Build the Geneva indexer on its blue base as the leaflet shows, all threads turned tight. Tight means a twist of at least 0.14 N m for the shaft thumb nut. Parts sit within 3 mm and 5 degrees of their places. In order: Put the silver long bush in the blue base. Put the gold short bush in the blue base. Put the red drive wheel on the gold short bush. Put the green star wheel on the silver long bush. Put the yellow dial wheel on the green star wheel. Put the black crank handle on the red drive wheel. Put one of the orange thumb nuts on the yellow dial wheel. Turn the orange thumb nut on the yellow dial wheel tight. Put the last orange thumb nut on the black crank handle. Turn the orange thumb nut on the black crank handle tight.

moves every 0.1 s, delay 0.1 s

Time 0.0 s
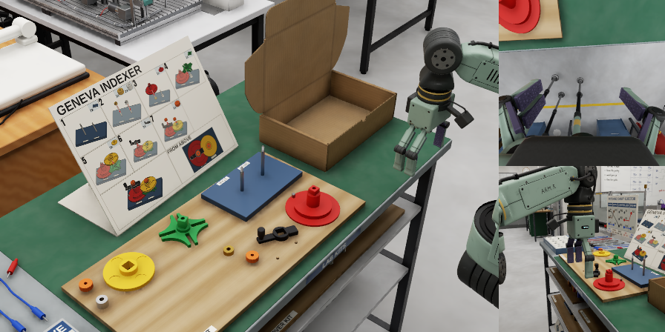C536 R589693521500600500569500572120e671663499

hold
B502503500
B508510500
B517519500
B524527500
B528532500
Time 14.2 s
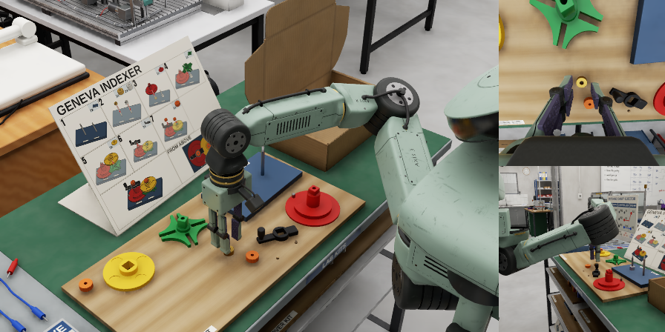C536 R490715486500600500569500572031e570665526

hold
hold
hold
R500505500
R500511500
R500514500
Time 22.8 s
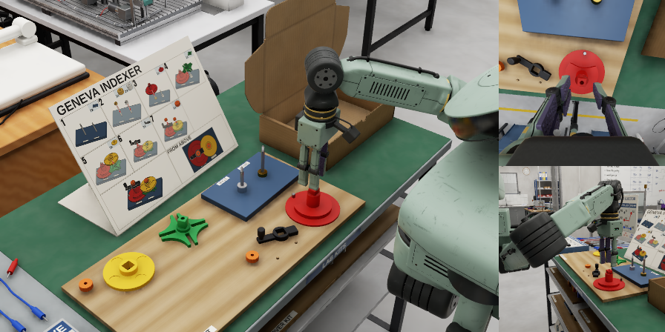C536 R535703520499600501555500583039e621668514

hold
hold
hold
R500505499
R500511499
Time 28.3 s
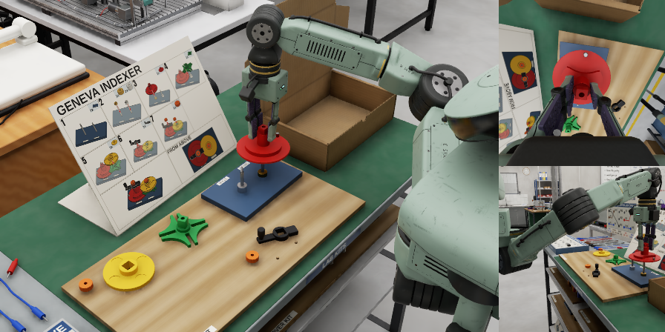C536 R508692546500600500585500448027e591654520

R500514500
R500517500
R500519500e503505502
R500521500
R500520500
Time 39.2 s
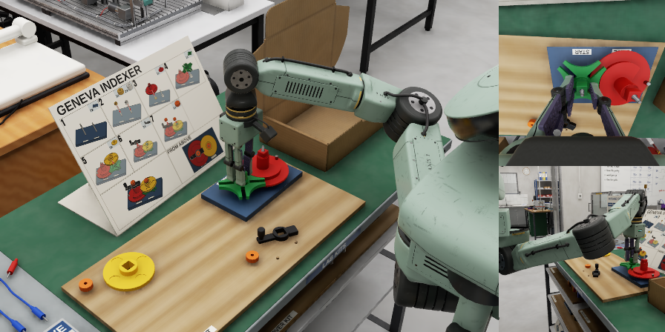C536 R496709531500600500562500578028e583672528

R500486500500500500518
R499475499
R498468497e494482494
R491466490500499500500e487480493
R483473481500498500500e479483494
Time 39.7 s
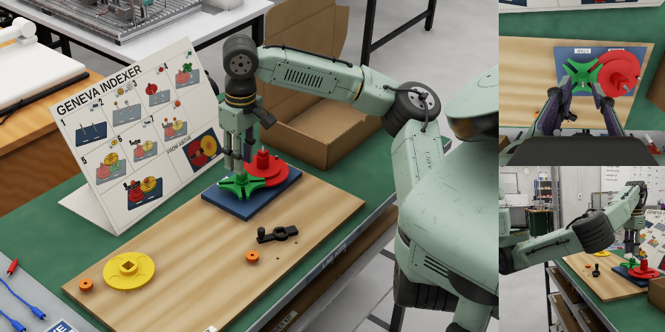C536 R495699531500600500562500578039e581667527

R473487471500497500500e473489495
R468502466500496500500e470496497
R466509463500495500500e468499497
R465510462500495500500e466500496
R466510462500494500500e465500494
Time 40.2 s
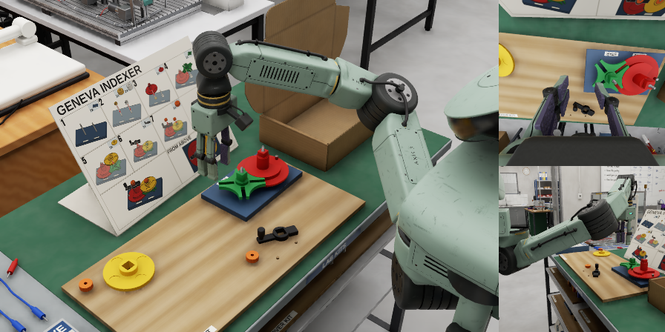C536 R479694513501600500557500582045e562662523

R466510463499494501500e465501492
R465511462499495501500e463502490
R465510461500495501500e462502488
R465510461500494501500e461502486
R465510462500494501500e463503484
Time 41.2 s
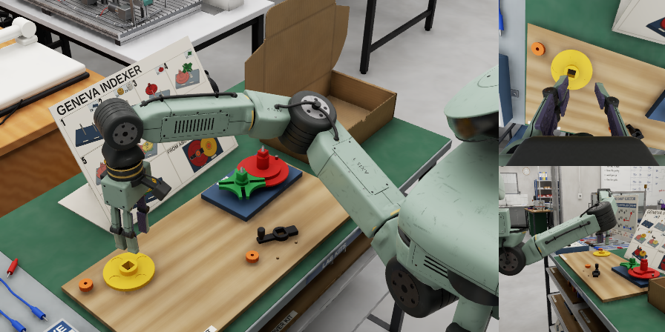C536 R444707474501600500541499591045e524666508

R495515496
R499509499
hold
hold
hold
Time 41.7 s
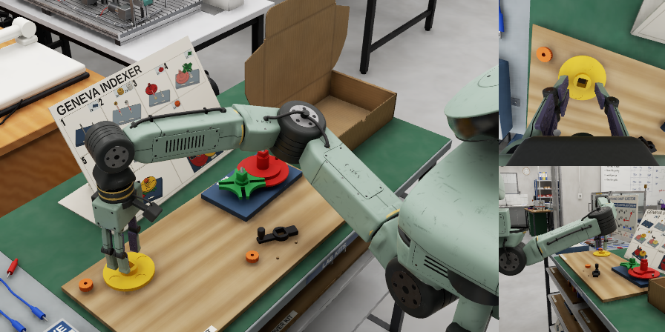C536 R442713471500600500540500592045e522668508

hold
hold
R500506500
R500512500
R500515500
R500513500
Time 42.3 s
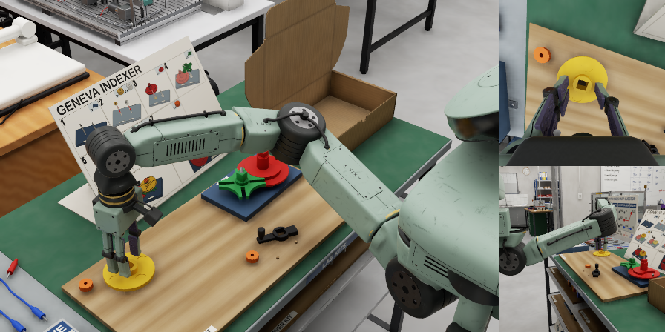C536 R441716471500600500540500592045e523669509

R500508500
Re501498500
hold
R500499500500500500480
R500500501
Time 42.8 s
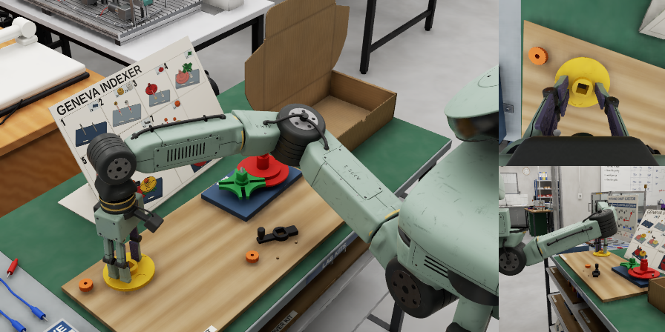C536 R442719471500600500540500592046e523670509

hold
hold
hold
hold
hold
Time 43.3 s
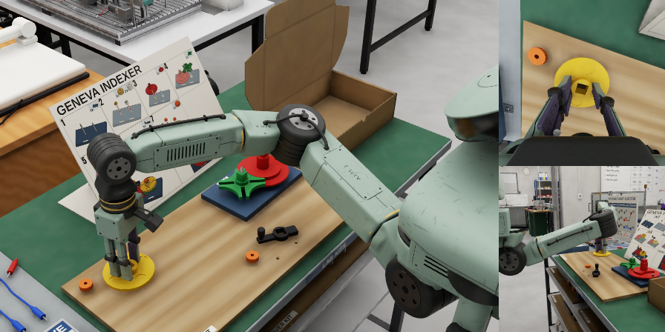C536 R442719472500600500540500592035e523670509

hold
R500493500
R501484501
R505473505
R511468511
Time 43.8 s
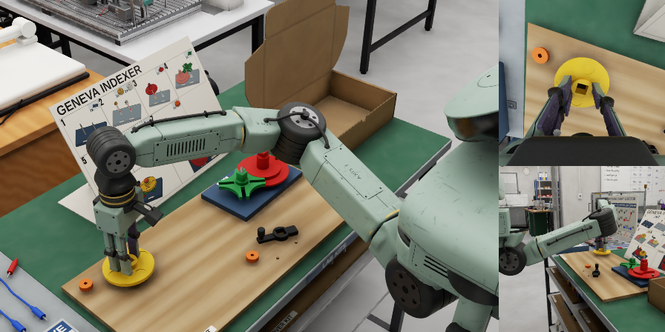C536 R442714472500600500540500592034e523669509

R520471522e523484509
R529479531
R534485537
R534489538500499500500e538498519
R535489538500499499500e538498517
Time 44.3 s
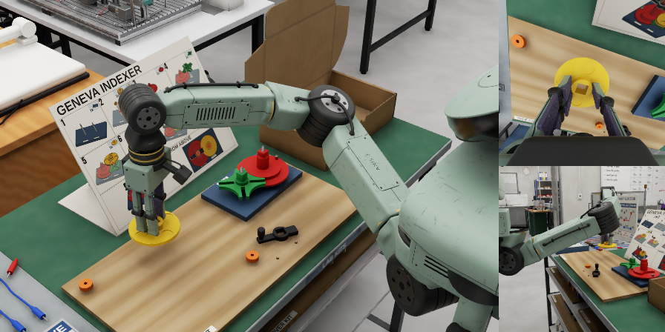C536 R455702487499600500540500592034e536664515

R536488539e539499515
R536489539e538500513
R536490540500499499500e538501511
R535489539e536501508
R535489538e534501506
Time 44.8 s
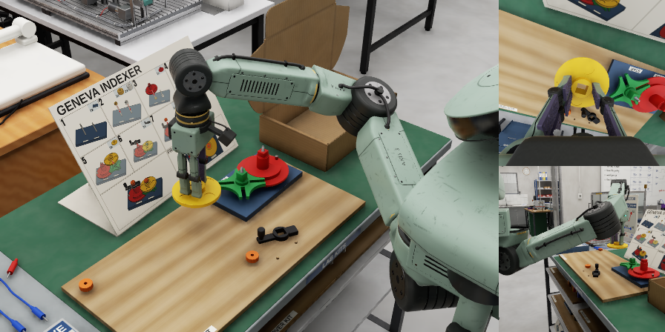C536 R475696508500600500538500592034e558663523

R535489538e533501505
R535490538e531503504
R532497535e529505503
R526506529500499500500e527500500
R515512517e520494497
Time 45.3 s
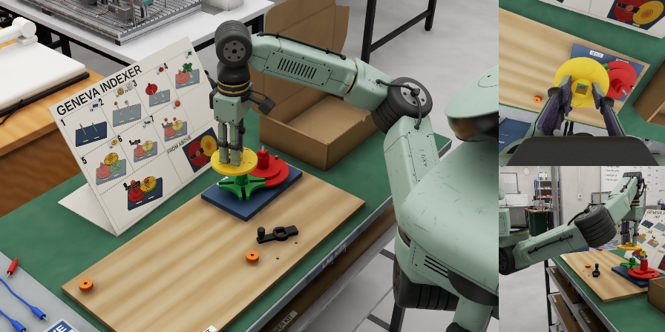C536 R494693530500600499538501593034e579665526

R506513506e510496498
R501509501
R500504501
hold
hold
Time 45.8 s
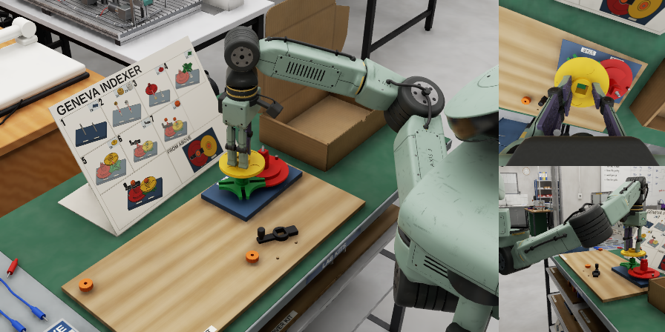C536 R496697531500600500538500593034e582664526

hold
R500501500
R500503500
R500506500
R500508500
R500508500
R500507500
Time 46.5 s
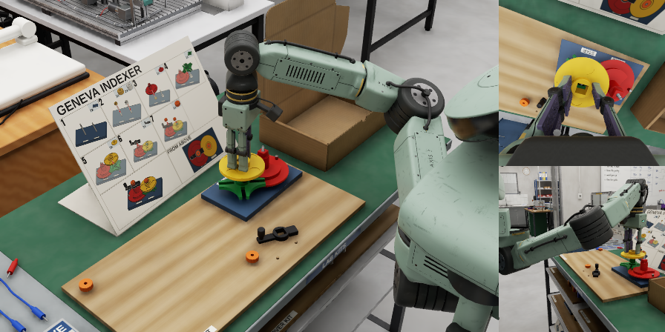C536 R496699531500600500538500593034e582666526

R500507500
R500507500
R500507500
R500509500
R500509500
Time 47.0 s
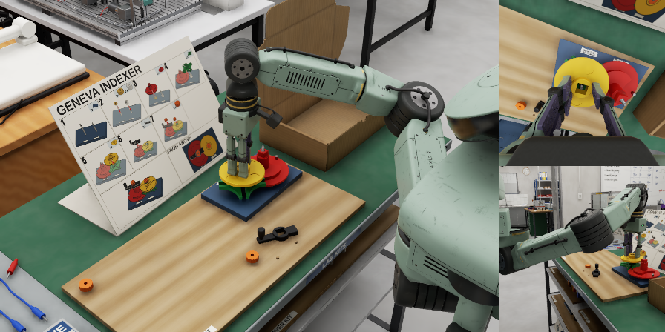C536 R496704531500600500537500593034e583668527

R500508500
R500505500
hold
hold
R500501500500500499511
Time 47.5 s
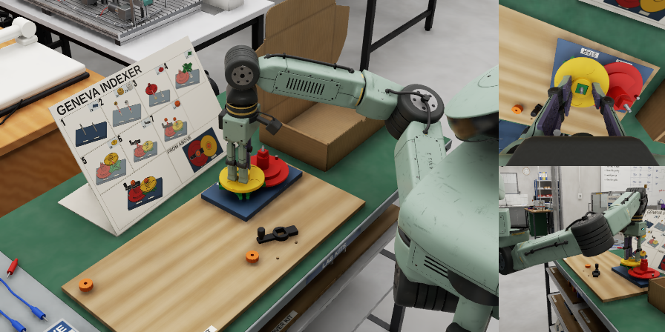C536 R496707531500600500538500593034e583670527

hold
hold
hold
hold
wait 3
R500493500e500494498
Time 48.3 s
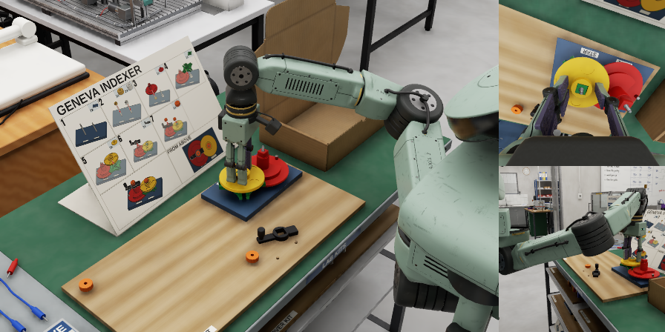C536 R496707531501600500538500593046e583670527

R500484500e500489496
R501473498e498486495
R503467495500497500500e498485494
R510474482500489500500e507489495
R519487469500481500500
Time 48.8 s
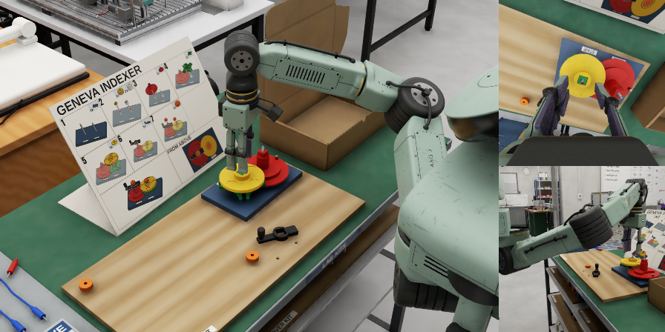C536 R497697530500600500536500593046e582664525

R525502461500474500500
R526513458500470500500e525507499
R526518457500469500500e526502496
R527520457499470499500e522509499
R522524465499477499500e517512501
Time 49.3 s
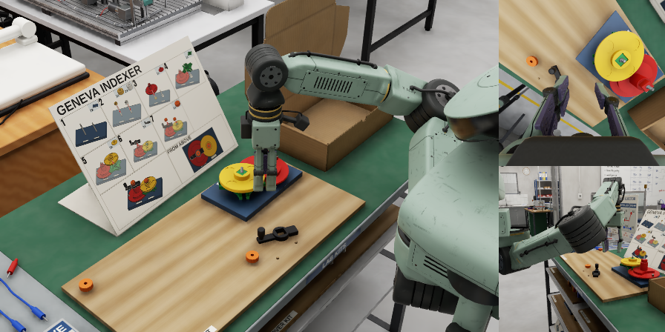C536 R509698510500600501489499599046e594665524

R516528473499483499500e517503497
R509524484499491500500e512500496
R504517494e506504499
R501510499
R500504500
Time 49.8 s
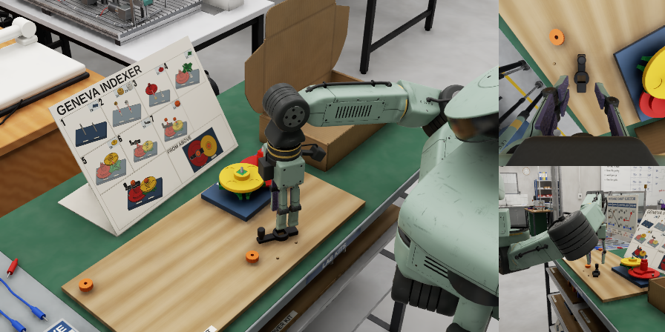C536 R516710498500600501464499593046e601668524

hold
hold
hold
R500505500
R501511500
R501517500
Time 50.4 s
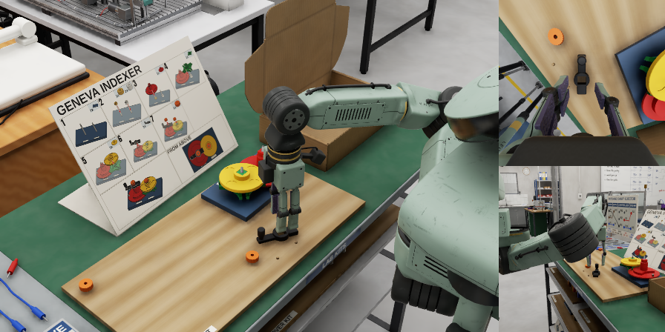C536 R516712498500600500464500593046e601670524

R500519500
R500517500
R500512499
R500507499
R500502500
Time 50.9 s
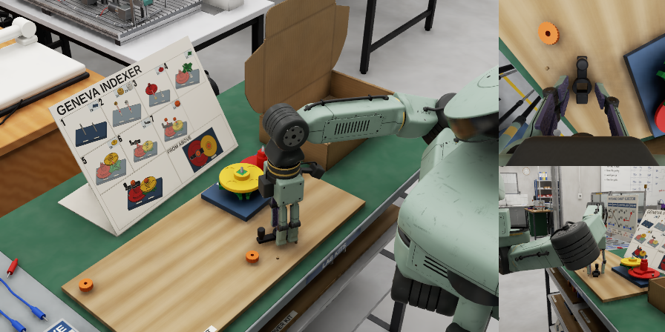C536 R516720498500600500464500593046e602674525

R500502501500500500478
hold
hold
hold
hold
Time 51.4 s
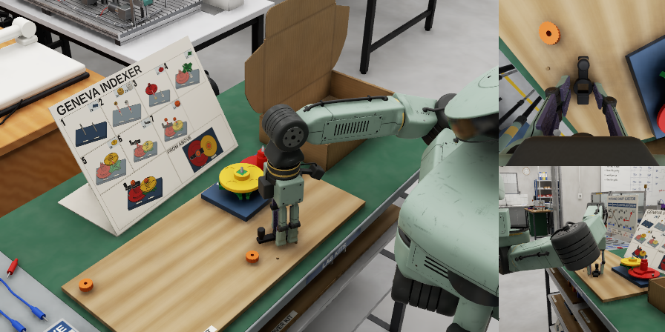C536 R517720498500600499464501593037e601674525

hold
hold
hold
hold
hold
R500495501e500494498
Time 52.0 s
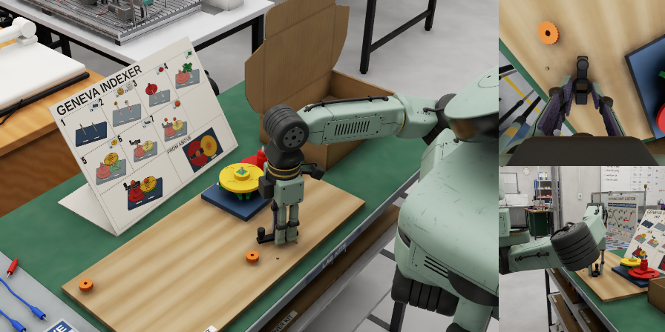C536 R517721498500600500464500593032e602674525

R499487501e500489497
R499475505500505500500
R498468510500512500500
R497470516500523500500
R496477521500533500500e503476489
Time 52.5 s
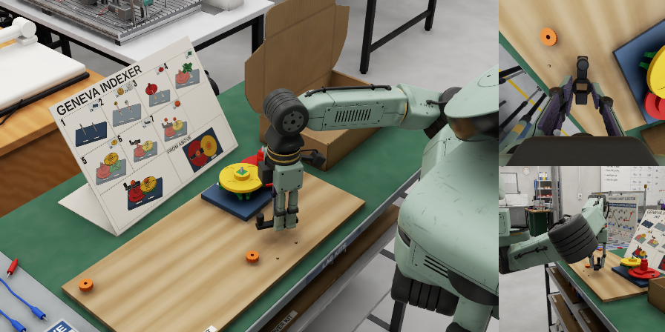C536 R516711500500600500472500596032e602668523

R496484522500538500500e504474487
R496488522500539500500e500486493
R496490522500538500500e497496499
R496491521500537500500e497495499
R496491521501539500500e495498501
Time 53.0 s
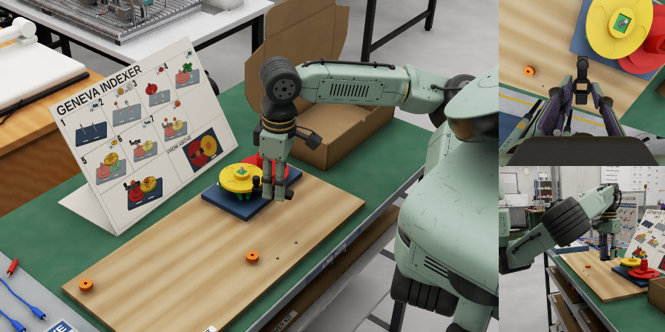C536 R514702512500600499538501592032e602660520

R496491521501538500500
R496491521500538500500e496493497
R497490521500538500500e494497500
R497490521501539500500e494495499
R496491521501539500500e492500502
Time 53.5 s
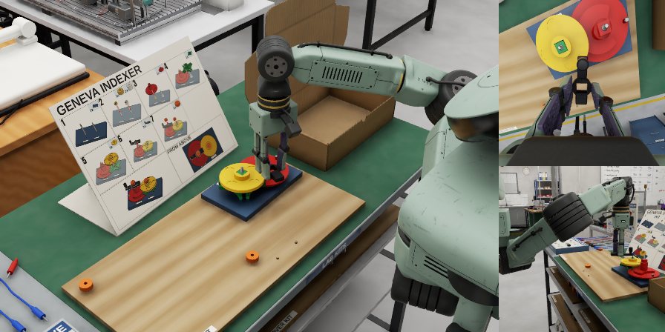C536 R512697523500600499590500544032e599657519

R496491520501538500500e492498501
R496491521500538500500e492493499
R496490522500538500500e490498502
R495491523501537500500e490499501
R495496528501533500500e490496500
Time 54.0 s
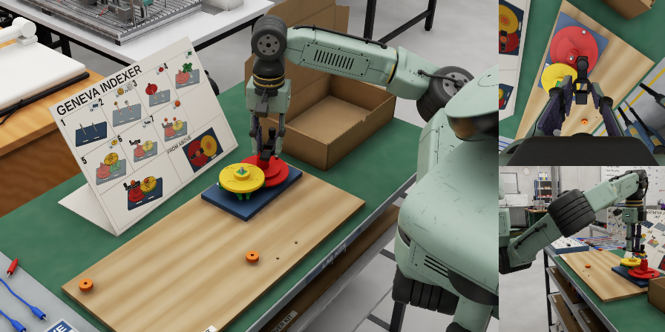C536 R509691536500600499594499465032e593655520

R495502527501525500500e490496500
R497509519501515500500e495500501
R498512508
R500509502
R500503500500500501500
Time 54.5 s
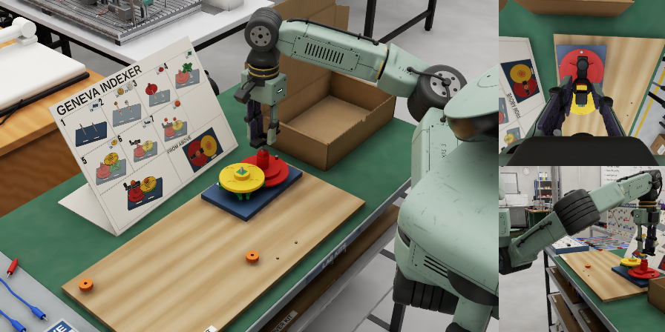C536 R507694546501600500578499437032e591655520

hold
R500500499
hold
R500500500
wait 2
R500502500500498499500
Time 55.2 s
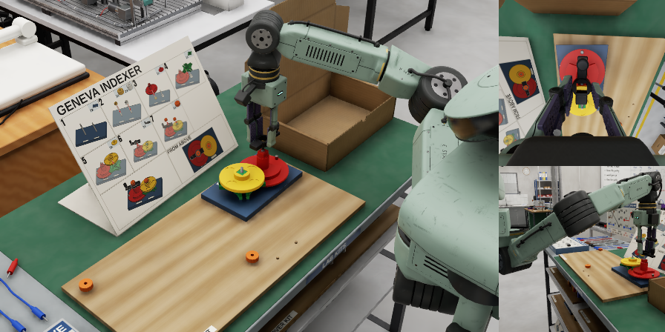C536 R507695546500600500578500437032e591656520

R500504499500497499500
R500507499500498500500
R500508500
R500508500
R500508500
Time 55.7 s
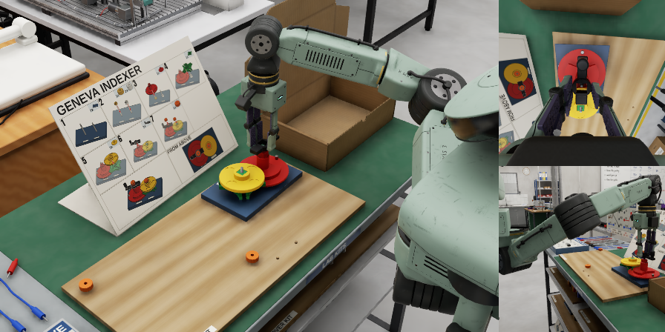C536 R507698546500600500580500440032e592657521

R500508500
R500508500
R500507500
R500507500
hold
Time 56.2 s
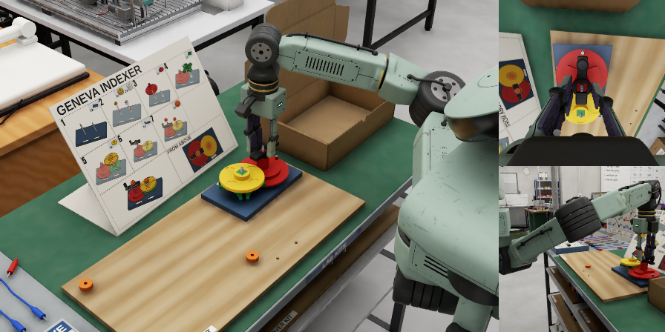C536 R507702546500600500580500440032e592659522

R501502500
hold
hold
R500501501500500500511
hold
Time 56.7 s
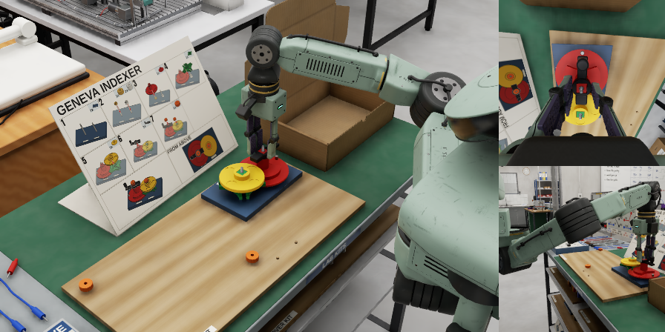C536 R508703546500600500580500440032e593660522

hold
hold
hold
hold
R500493500
R500484500500500500492e497490496
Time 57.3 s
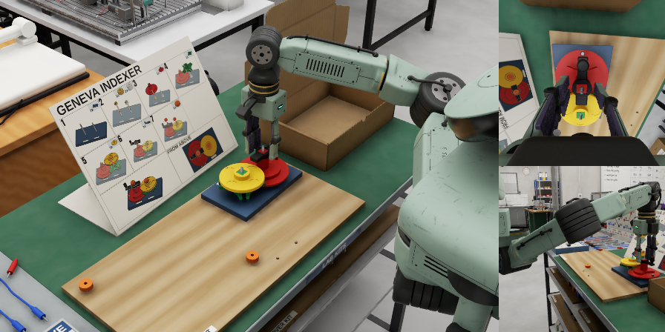C536 R508703546500600500580500440043e593660522

R499473499
R497466497
R489466489500498500500
R479474479500494500500
R469489470500489499500e476491497
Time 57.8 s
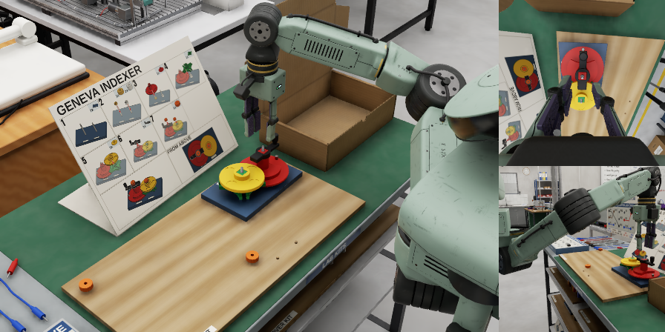C536 R506689544500600500580500440035e589654520

R465503465500486499500e473496500
R463510463500481500500e471503503
R463511463500477501500e470506503
R463511463499476500500e467507502
R463511463499475500500e464507501
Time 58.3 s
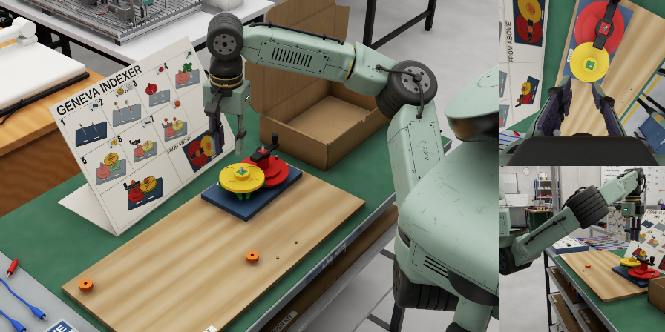C536 R487689525500600500595500468035e573653520

R462511462500475500500e463508499
R463510463500476501500e463508497
R463510463500475501500e461507494
R463511463500475501500e460508492
R462511463500475501500e459509489
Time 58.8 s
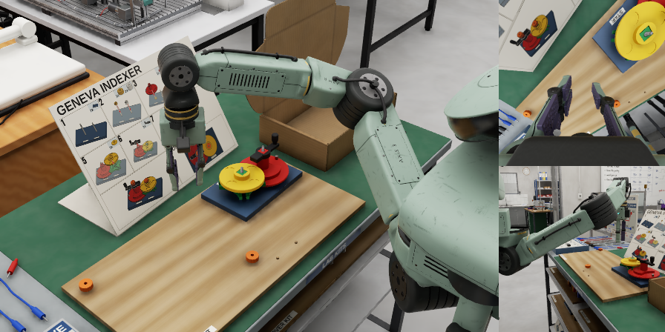C536 R467695505501600500599499515035e552657519

R463511463499475500500e459509486
R462510463500475500500
R462510463500476501500
R462511462500476501500
R463511462500476501500e462508474
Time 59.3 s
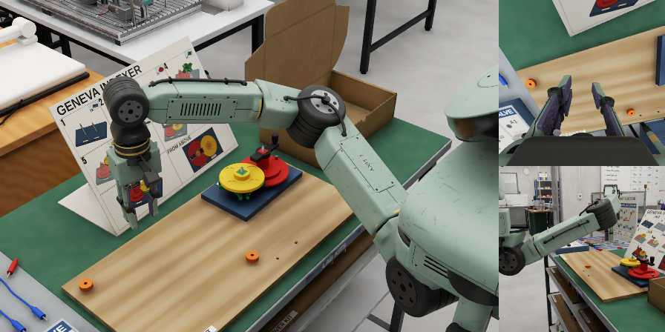C536 R446700484501600500581499558035e529662510

R463510463500480501500e464506470
R464511465500485501500e465508469
R468518469500490501500e469511472
R476522477500494501500e478512480
R486521487e489511491
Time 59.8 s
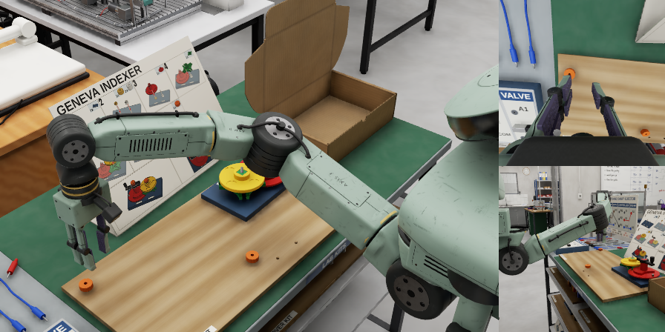C536 R427707465501600500557499582035e509667494

R495516496
R499509500
R500504501
hold
hold
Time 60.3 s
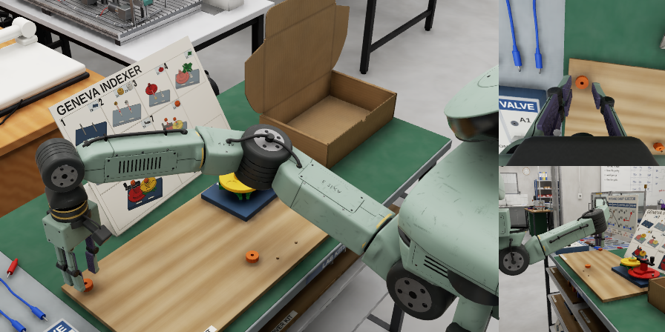C536 R423715461500600500556500583035e506671492

hold
hold
R500505500
R500511500
R500514500
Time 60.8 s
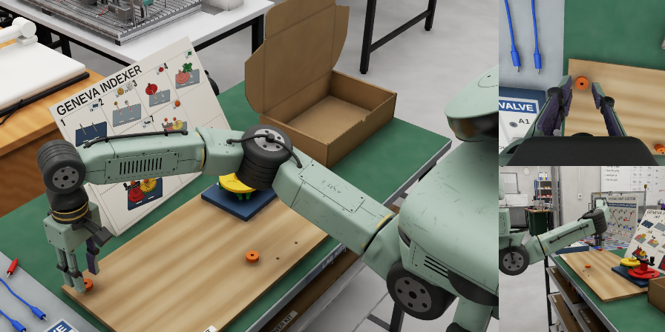C536 R423717461500600500556500583035e506672493

R500512500
R500508500
hold
hold
R500499500500500500482
hold
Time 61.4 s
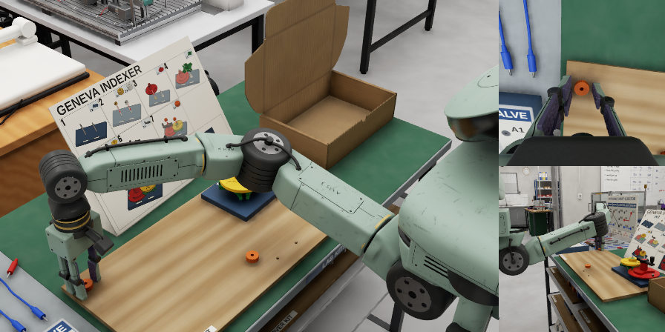C536 R423721461500600500556500583035e506674493

hold
hold
hold
hold
hold
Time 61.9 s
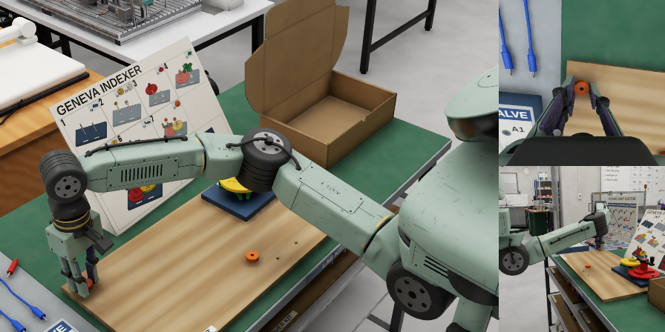C536 R423720461500600500556500583024e506674493

hold
R500494500
R500486501
R504475504500498500500
R510470509500495500500e509483503
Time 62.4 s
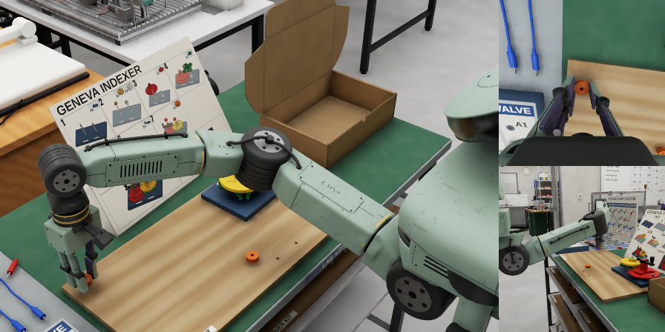C536 R423716461500600500555500583024e506673493

R520473519500487500500e518484515
R528480527500477500500e525491525
R531487530500469499500e528496528
R529492528500464499500
R527494526500461499500
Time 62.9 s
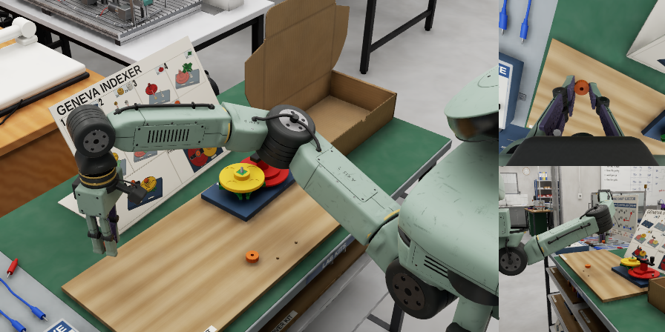C536 R437704475499600500512500599024e519667505

R526495525500461499500
R525495524500462499500e524503519
R526494525500462499500e524503518
R525494525500462499500e525500516
R524494524500462499500e527494513
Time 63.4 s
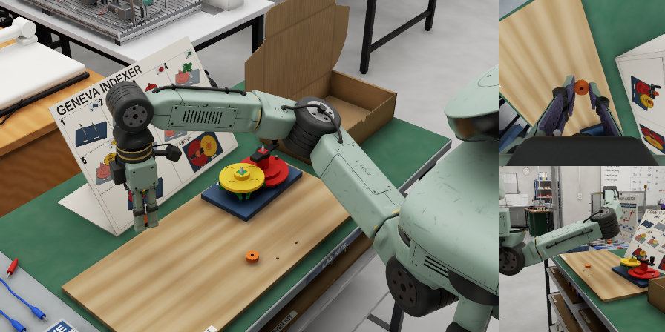C536 R450701487500600500450500587024e530669514

R526494524500461499500e527496513
R526494524500461500500e528496512
R525494524500461500500e529494510
R525494524500462499500e525499509
R525494524500462499500e527496508
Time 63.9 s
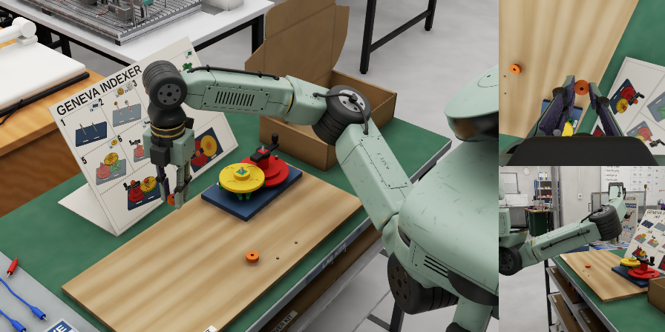C536 R464698500500600500405500530024e545667521

R524495524500462499500e527494506
R525494524500462500500e525501507
R525494524500461500500e527498505
R526494525500461500500e526497504
R527493525500461499500e527496503
